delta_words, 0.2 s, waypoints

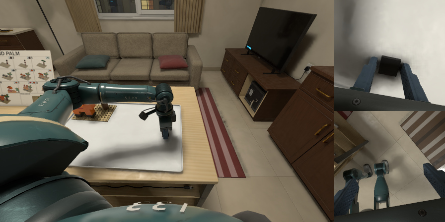R 425 220 83, 0 100 0, 86 0 -51, 110. L -9 475 397, 1 100 0, -13 0 99, 41. Base. Head 31 41. Camera 493, 0 66 75, 100 0 0

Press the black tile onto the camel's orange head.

R right 0 L right 0 close 40 B500500500 E499500
